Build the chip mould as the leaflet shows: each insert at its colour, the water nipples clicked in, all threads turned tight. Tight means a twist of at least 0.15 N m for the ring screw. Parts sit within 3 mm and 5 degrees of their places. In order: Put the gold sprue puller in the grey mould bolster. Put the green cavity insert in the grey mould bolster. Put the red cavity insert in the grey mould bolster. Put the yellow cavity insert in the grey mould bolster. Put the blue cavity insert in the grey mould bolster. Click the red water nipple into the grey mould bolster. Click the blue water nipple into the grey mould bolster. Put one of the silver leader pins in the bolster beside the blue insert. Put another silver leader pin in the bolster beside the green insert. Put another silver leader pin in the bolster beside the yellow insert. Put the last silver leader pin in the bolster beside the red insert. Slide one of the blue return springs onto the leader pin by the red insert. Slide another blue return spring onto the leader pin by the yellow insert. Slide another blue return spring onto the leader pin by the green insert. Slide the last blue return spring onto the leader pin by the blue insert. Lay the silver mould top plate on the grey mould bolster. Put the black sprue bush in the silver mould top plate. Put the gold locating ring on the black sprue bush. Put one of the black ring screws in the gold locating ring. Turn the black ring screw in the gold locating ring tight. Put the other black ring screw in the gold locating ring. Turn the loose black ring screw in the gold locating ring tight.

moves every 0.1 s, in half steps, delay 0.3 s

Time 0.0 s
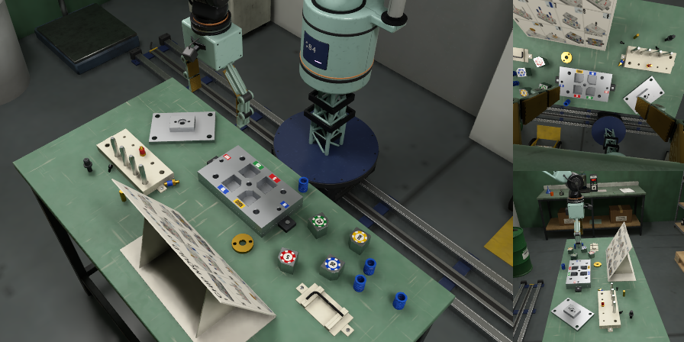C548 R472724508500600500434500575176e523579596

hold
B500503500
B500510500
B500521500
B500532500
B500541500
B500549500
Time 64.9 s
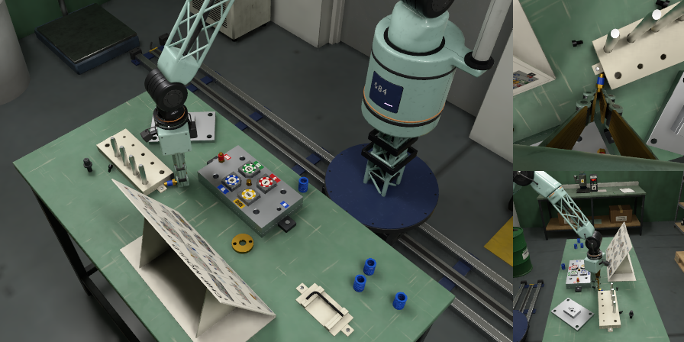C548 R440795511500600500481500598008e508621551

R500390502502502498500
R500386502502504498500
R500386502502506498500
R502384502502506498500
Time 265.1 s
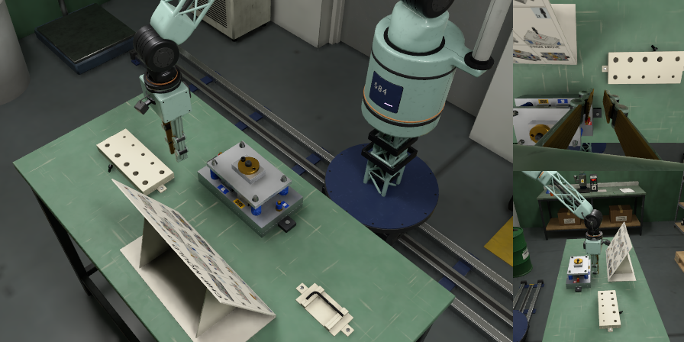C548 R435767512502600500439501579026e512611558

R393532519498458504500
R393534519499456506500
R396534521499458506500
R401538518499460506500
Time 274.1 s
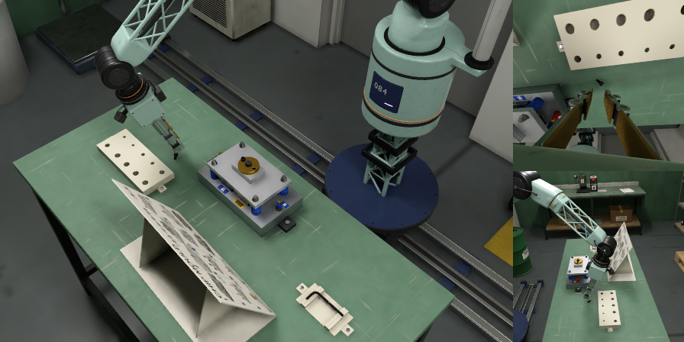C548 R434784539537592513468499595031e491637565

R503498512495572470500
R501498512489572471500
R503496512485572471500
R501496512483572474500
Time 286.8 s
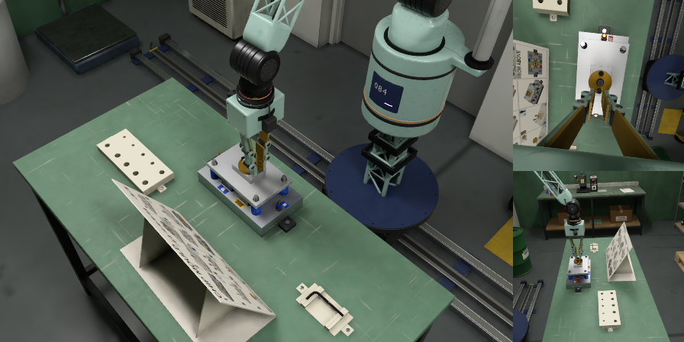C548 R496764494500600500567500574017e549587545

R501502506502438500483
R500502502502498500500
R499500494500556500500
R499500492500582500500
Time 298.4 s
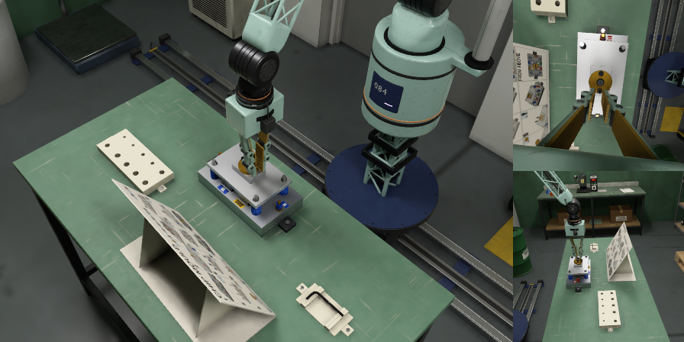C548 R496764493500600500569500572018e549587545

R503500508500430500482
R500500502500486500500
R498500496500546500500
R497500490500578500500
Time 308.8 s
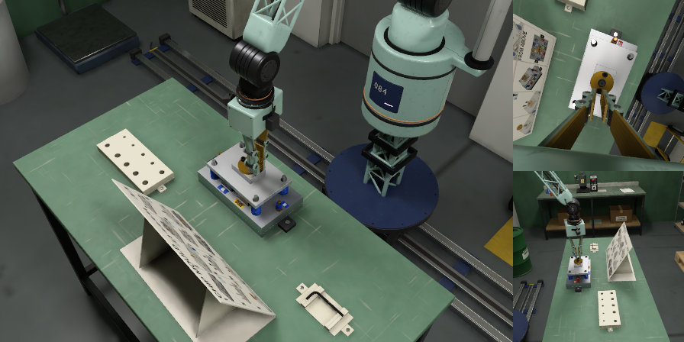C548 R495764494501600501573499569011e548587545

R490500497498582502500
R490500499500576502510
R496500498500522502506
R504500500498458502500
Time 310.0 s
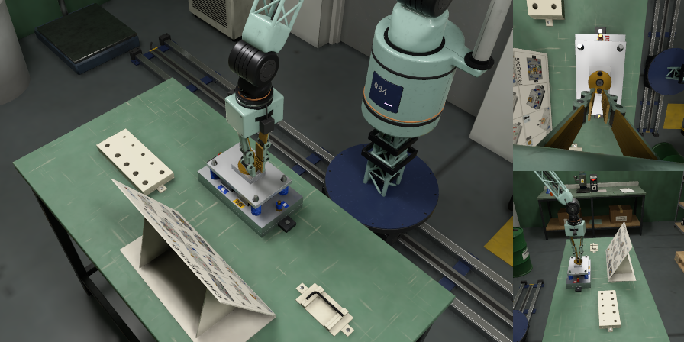C548 R495764494500600500573500568018e549587545

R503500508502418500482
R500502504500466500500
R498500498500532500500
R497500492500574500500
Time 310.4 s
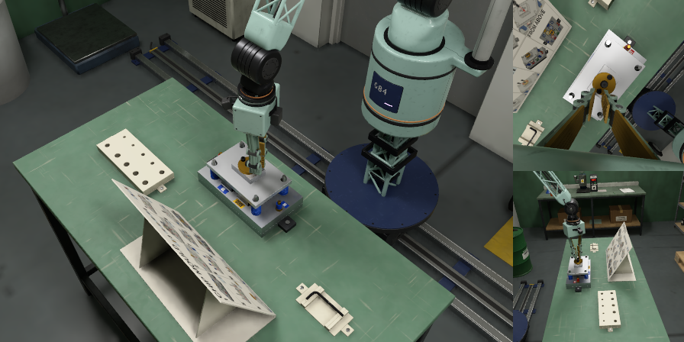C548 R496763495500600500520500598018e549586546

R495500492500584500500
R495500492498586500500
R493500493498584500500
R493500495498584500500
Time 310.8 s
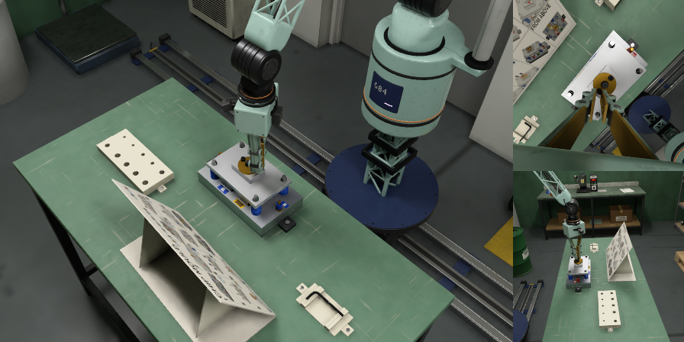C548 R496764494500600500542500591011e549587545

R491498495498584500500
R492498497498584502500
R490500497500582502500
R490500499500582502500
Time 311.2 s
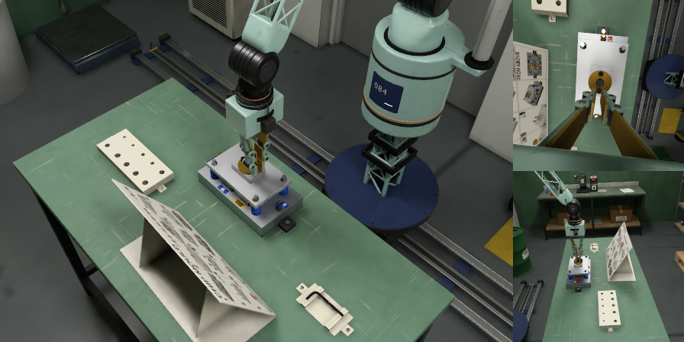C548 R495764493500600500587499549011e548588545

R494498499500546502510
R502498500498480502506
R506498499498432502500
R508500501500416502500
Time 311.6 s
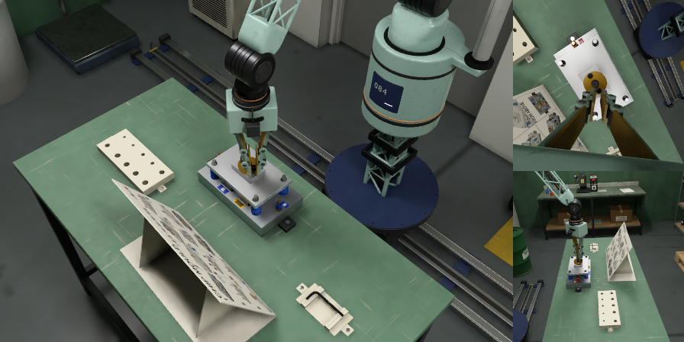C548 R493764493501600500600499492011e547588544

R508500503500416500500
R509500505500416500500
R507500507500416500500
R507500505500416500500
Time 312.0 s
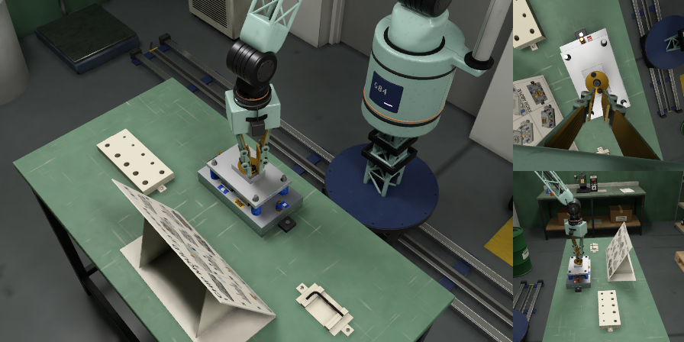C548 R494764493500600500593500537018e548587545

R505500506502418500500
R505498508502418500500
R503500508500418500500
R501500508500442500482
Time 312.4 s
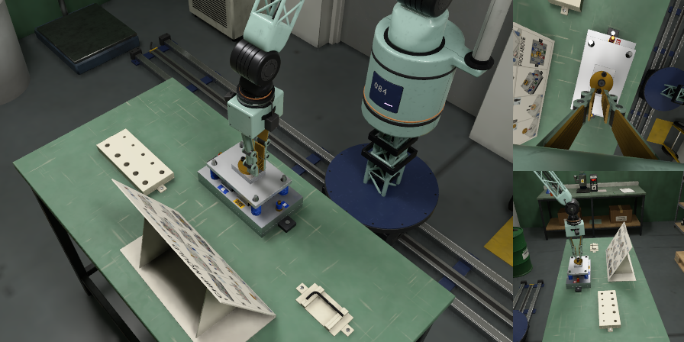C548 R496764494500600500554501584018e549587545

R500500500500504500500
R499500494500560498500
R497500492500584498500
R495500492500586500500
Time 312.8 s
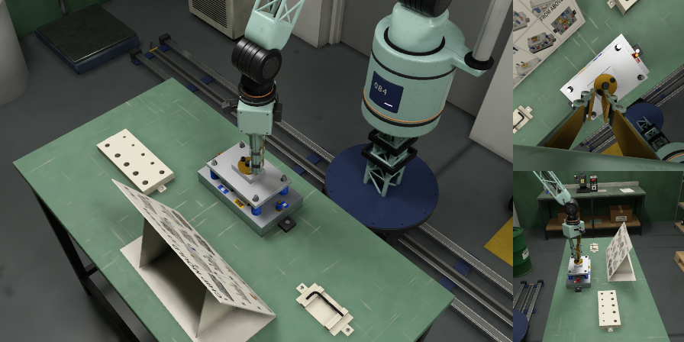C548 R496764495499600500510500600018e549586546

R495500492500584500500
R493500493500584500500
R493500495498582500500
R491500495498582502500
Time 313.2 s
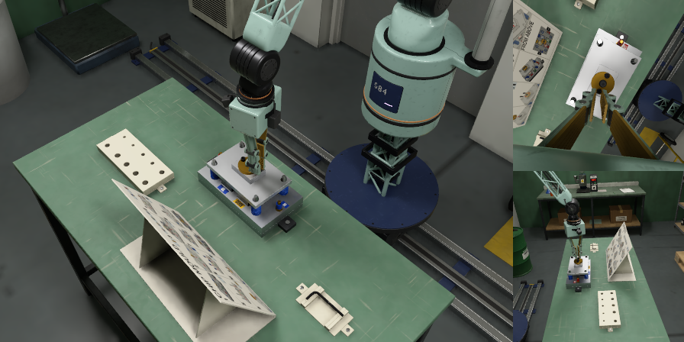C548 R496764494500600501563500577011e549587545

R492500497498584502500
R490500497500584502500
R492500499500574502500
R494500499500544502500
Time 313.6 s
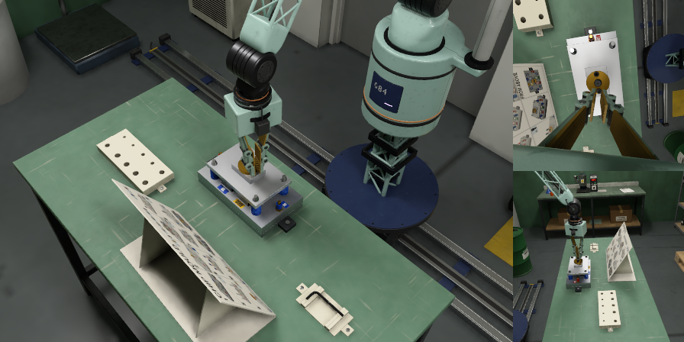C548 R494764493501600500596499527011e548588545

hold
hold
R500500498498494502510
R502500498498464502506
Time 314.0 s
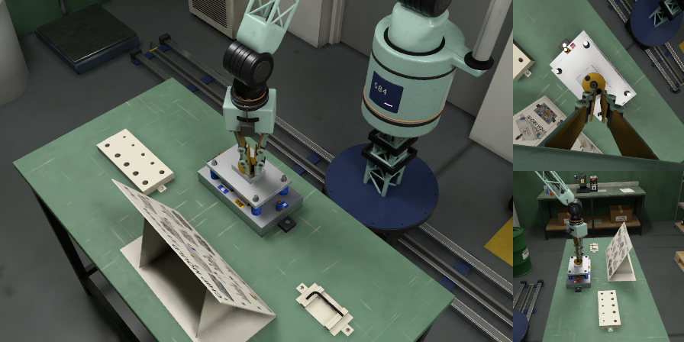C548 R493764493501600500599499483011e547588545

R506500497498432504500
R506500497500416504500
R508498501502414502500
R508500503502414500500
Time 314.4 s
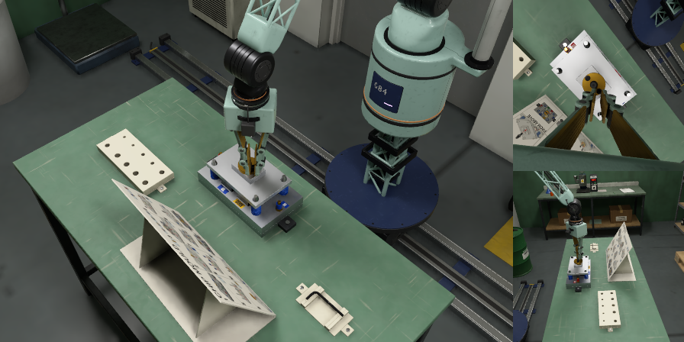C548 R493764493500600500600500499016e548588545

R509500505500416500500
R507500507500416500500
R505500508502418500500
R505500508502418500500
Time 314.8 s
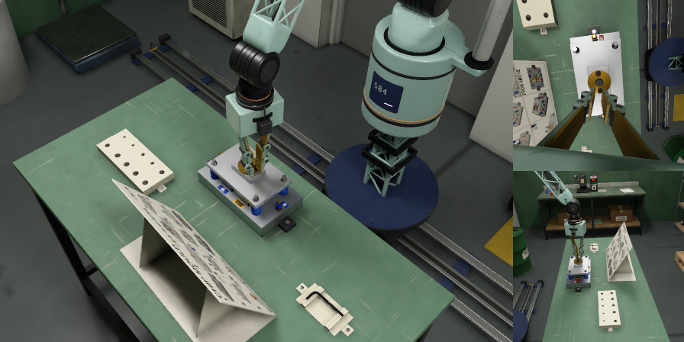C548 R495764493499600500581501559017e549587545

R503500508502418500500
R503500510500420500482
R500500504500472500500
R500500498500538500500
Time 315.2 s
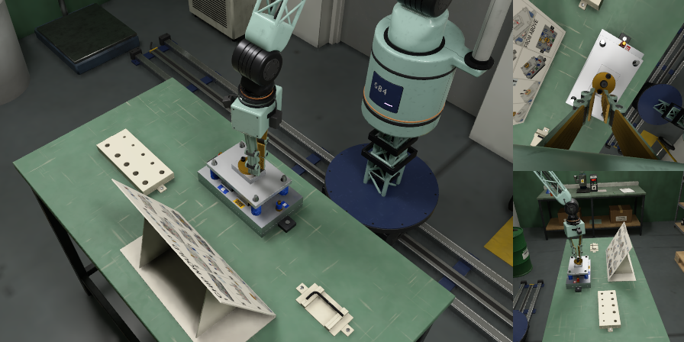C548 R496764494499600500533501594017e550586546

R497500490500576498500
R497500490500584498500
R495500490498586500500
R493500491498584502500
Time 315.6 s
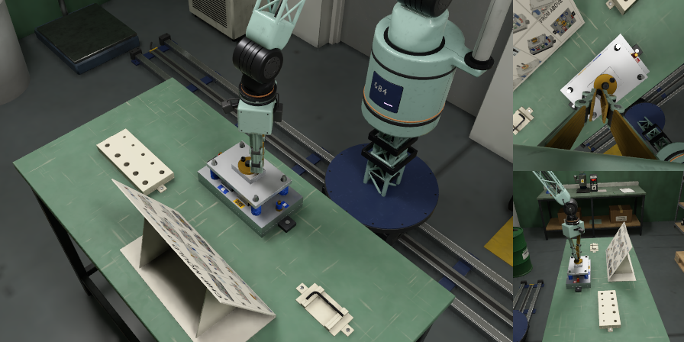C548 R496764495499600500528501596012e549586546

R493500493496584502500
R491500493496584500500
R491500495496582500500
R489500495498584502500
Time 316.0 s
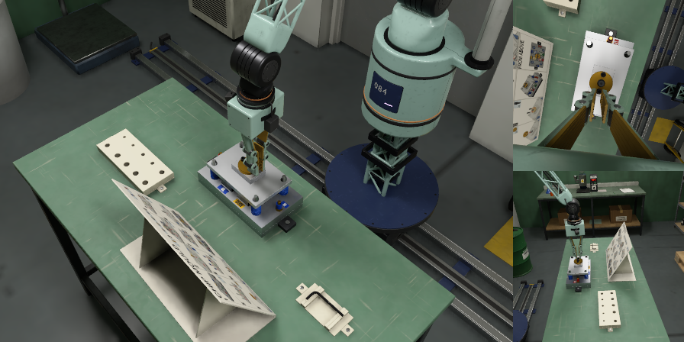C548 R495764493499600501579500562012e549587544

R490500497498582502510
R494500497498540502506
R500500498498476502500
R508498499500430502500
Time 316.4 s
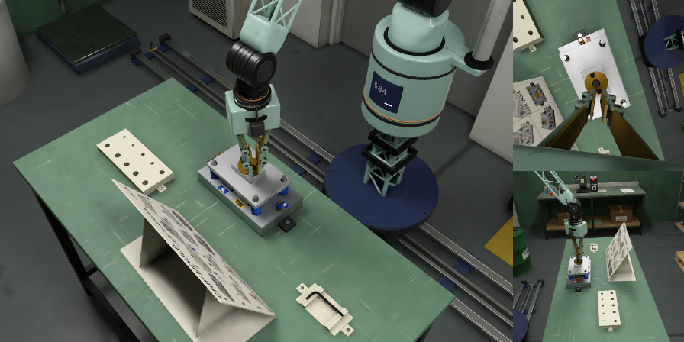C548 R494764493500600501600500505012e548588544

R510500501500416502500
R508500503500416502500
R507500505500416500500
R507498505500416500500
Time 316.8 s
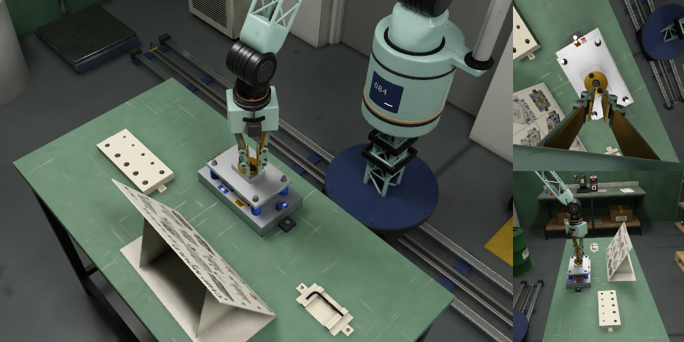C548 R494763492499600500597501525018e549587545

R507500505502416500500
R505500508502418500500
R503500508502418500500
R503500510500416500500
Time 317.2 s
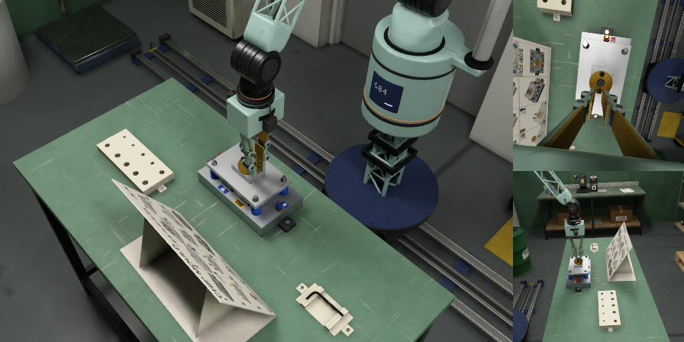C548 R495764493499600499564501577018e549586545

R503500506500448500482
R500500500500512500500
R497500492500564500500
R497500490500582500500
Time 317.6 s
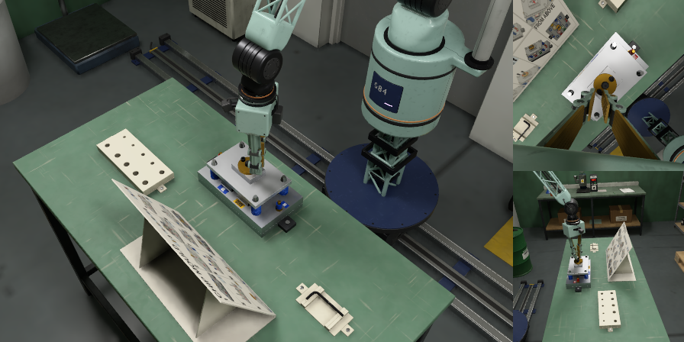C548 R496764495499600499510501599018e550586546

R495500490498586498500
R495500492498584500500
R493500493498584500500
R491500493498584502500
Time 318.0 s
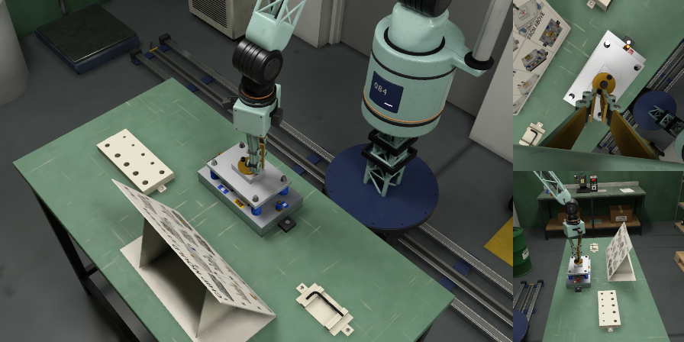C548 R496763494499600501551500586010e549587545

R491500495496582502500
R491500495496582502500
R490502497496582502500
R492502497498562502510
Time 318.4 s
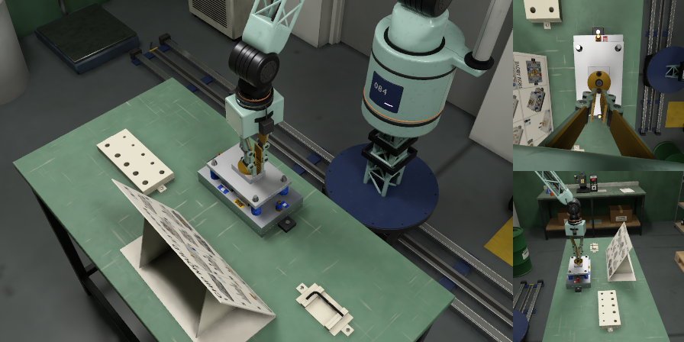C548 R495763493500600501592500540010e548588544

R498502498498502502507
R504502498500444502500
R508504501500418502500
R508500503500414502500
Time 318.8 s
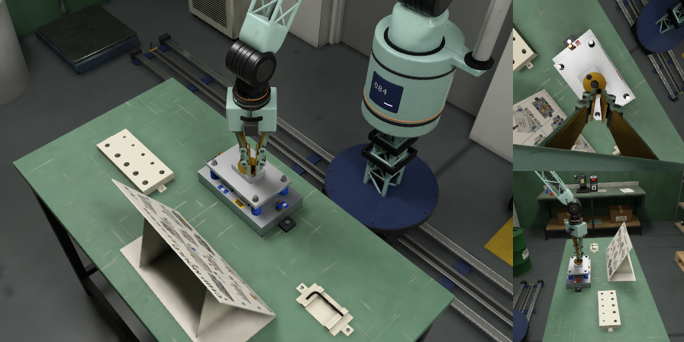C548 R493763493499600500600501492013e548588545

R509498505500414500500
R507500505500416500500
R507500505502418500500
R507500507502418500500
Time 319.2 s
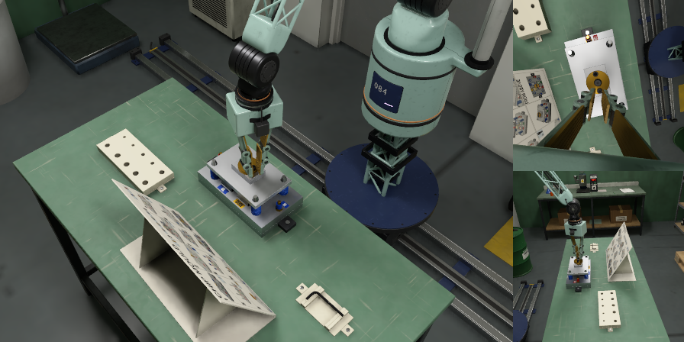C548 R495764493499600500588501548018e549587545

R505500508502416500500
R501500510500416500500
R501500508500428500482
R500500502500486500500
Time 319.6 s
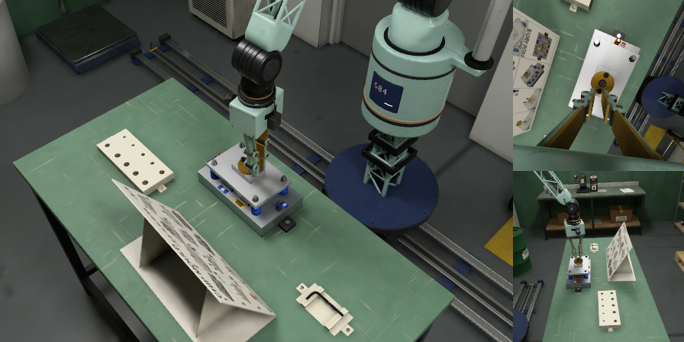C548 R496764494499600500544501590018e550586545

R499500494500548500500
R497500490500580498500
R497500490498586498500
R495500490498586500500
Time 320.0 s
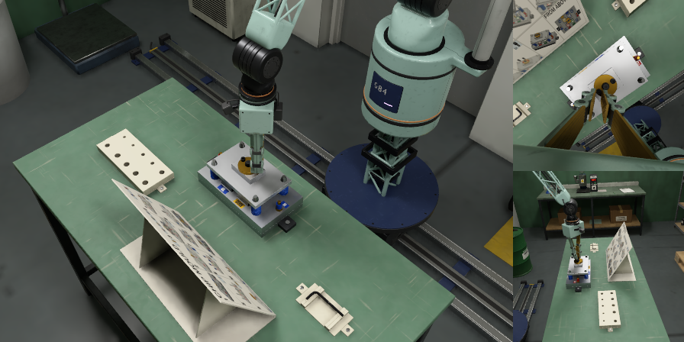C548 R496764495499600499516501599012e550586546

R495500492498584502500
R493500493498584500500
R491498493496584500500
R491498495496584500500
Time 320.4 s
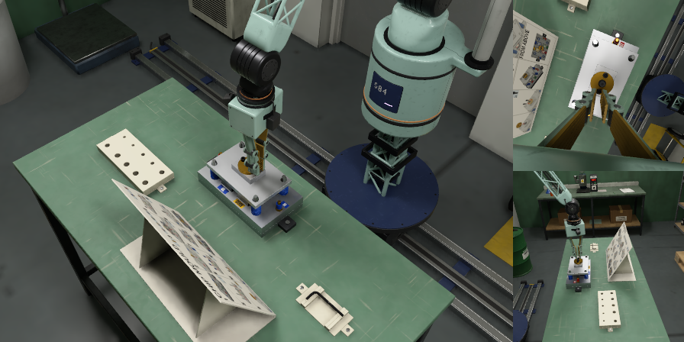C548 R495764494499600501571500571012e549587544

R489500495496584502500
R490500497498578502510
R496500496498528502505
R502500498498464502500
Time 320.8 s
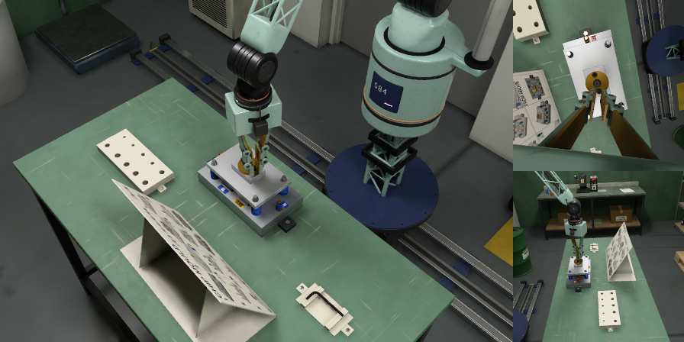C548 R494764493500600500599500517012e548588545

R506500497500424502500
R508500499500414502500
R508500503500414502500
R509498505500416502500
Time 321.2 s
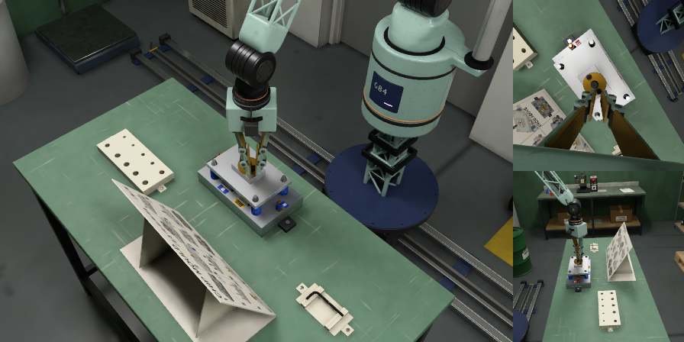C548 R494764493500600500599500512016e548588545

R507500505500416500500
R507500505502416500500
R503500508502416500500
R503500508502418500500
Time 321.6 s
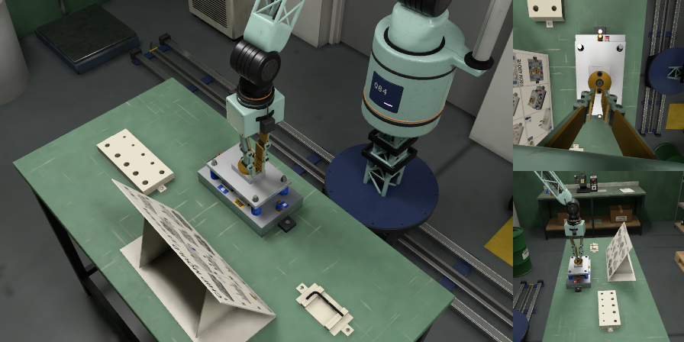C548 R495764493498600499574502568017e549587545

R503500510502418500483
R503500506500460500500
R500500498500526500500
R497500492500570500500
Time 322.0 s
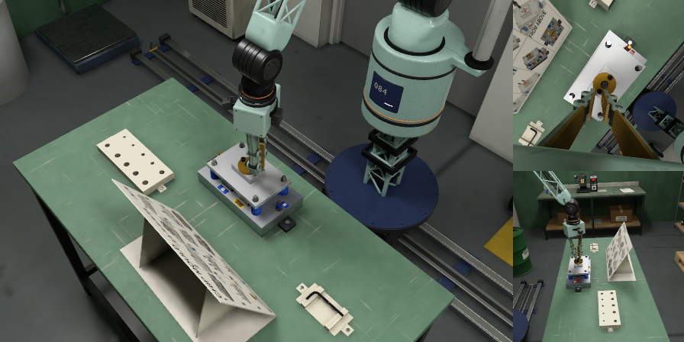C548 R496764495499600500521501598017e550586546

R497500490500582500500
R495502490498584500500
R493502491496584500500
R493502493496584500500
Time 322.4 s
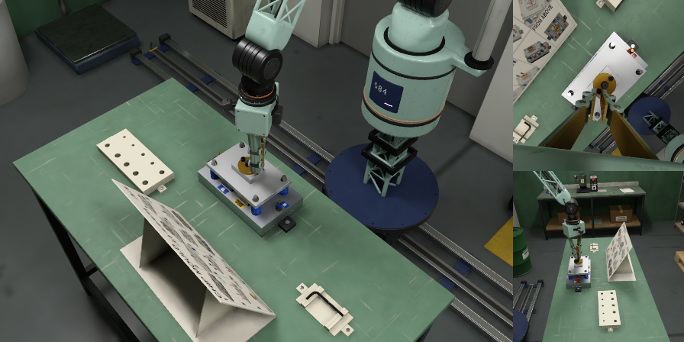C548 R496763494499600501540500592010e550586545

R491502493496584500500
R491502495496584502500
R489502495496582502500
R490502497498582502500
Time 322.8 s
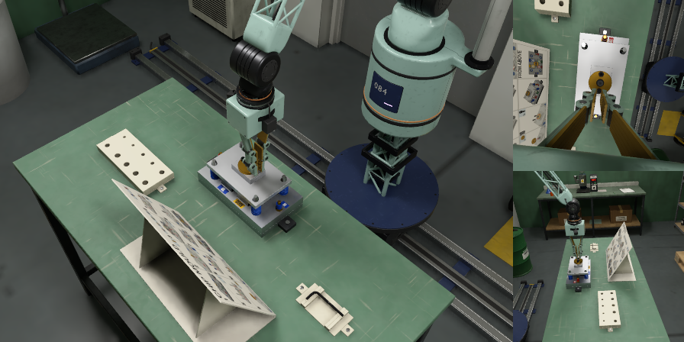C548 R495763493500600501586500551010e548587545

R492502497498554500510
R500502498498490502507
R504502498498438502500
R508502499500418502500
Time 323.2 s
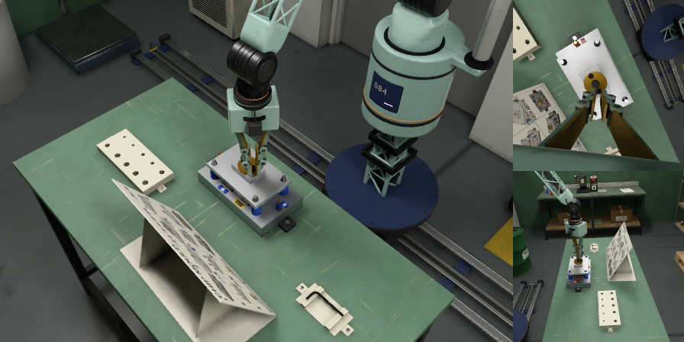C548 R493763493500600501600500495010e548588545

R508500503500416502500
R509498505500416502500
R507500505500416500500
R507500505502416500500
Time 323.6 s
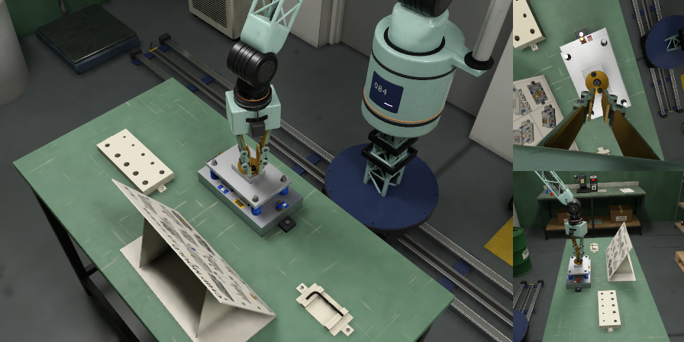C548 R494764492499600500593501537018e549587545

R505500508502418500500
R505500508502418500500
R503500510502418500500
R503500508502428500500
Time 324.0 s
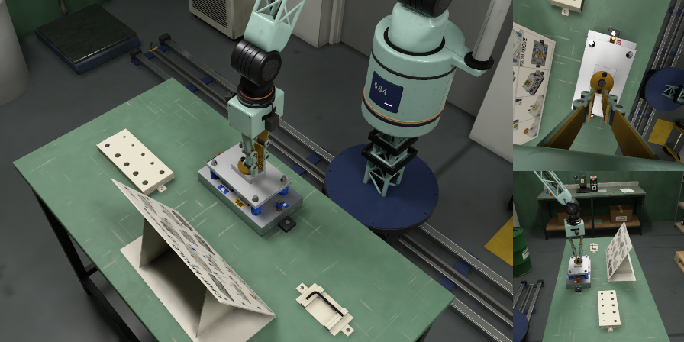C548 R496763494499600500554501584017e549586545

R501500506500458500500
hold
hold
R500500498
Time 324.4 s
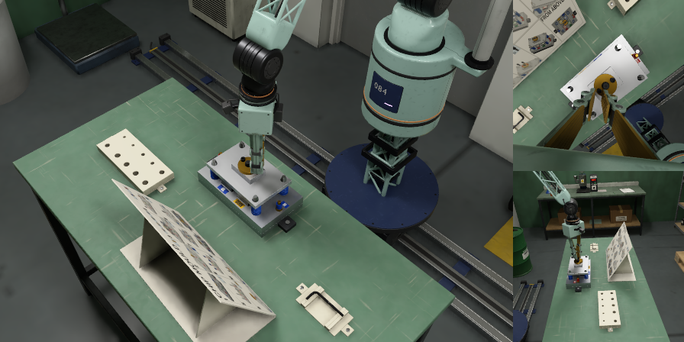C548 R496763495499600500502500600018e550586546

hold
hold
R500500500502506498500
R500500500502516498482
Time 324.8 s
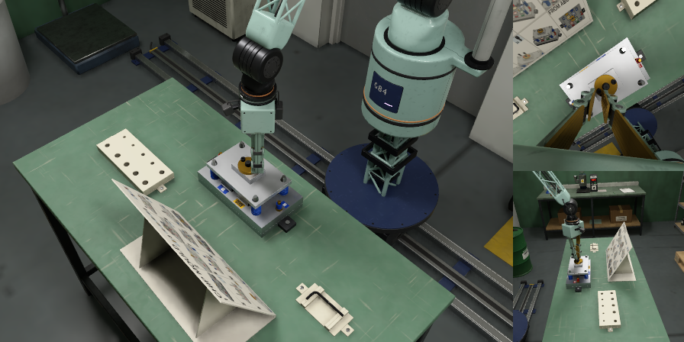C548 R496763495499600499501501600018e550586546

R500502500502516498500
R500500500
R500500500500502500500
hold
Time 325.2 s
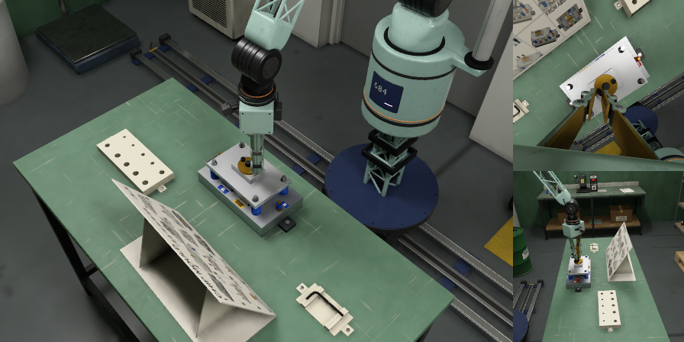C548 R496764495500600500508500600014e549586546

R500500498500524500500
R497500494500558500500
R497500492500580500500
R495500492498584500500
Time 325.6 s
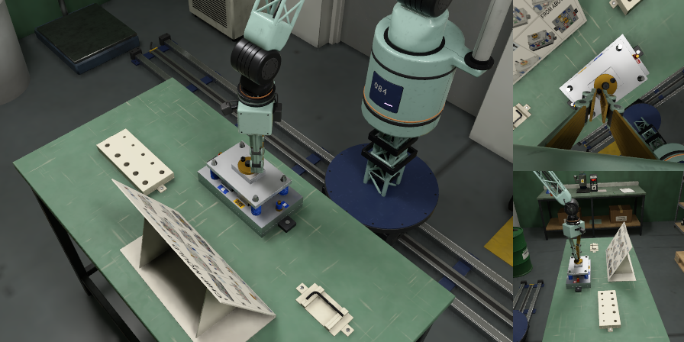C548 R496764495500600501511500599012e549586546

R495500494496582502500
R493502495498584502500
R493502495500586500500
R493502495500586500500
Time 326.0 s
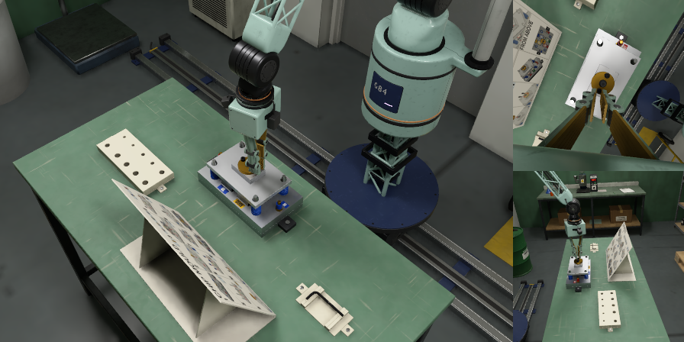C548 R496763494501600501562499578011e549587545

R492502497498584502500
R492502499498582502510
R494502501500558500506
R498502500500526502500
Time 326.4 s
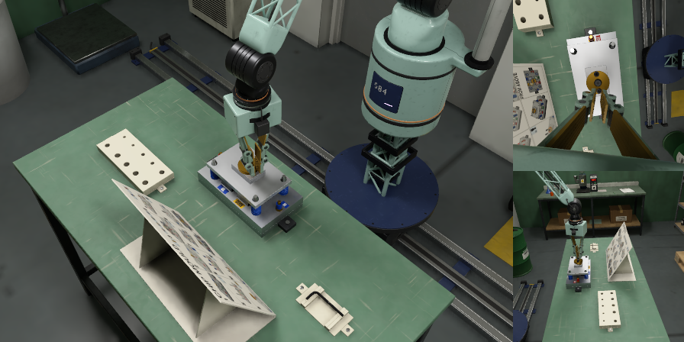C548 R494763493501600501596499527012e548588544

hold
hold
R502500500500474500500
R504500502500442500500
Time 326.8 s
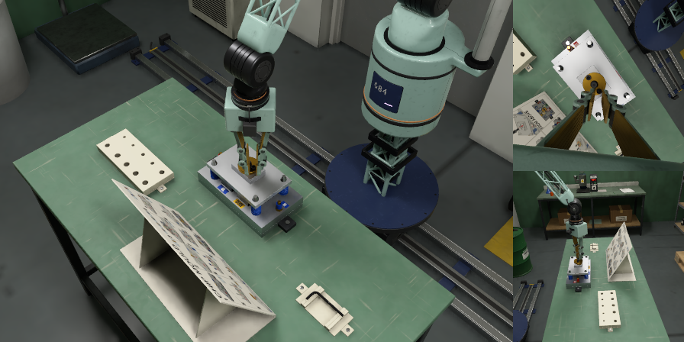C548 R493764493500600501600500493018e548588545

R508500501500422500500
R508498503500416498500
R508500503500416498500
R507500505500416500500
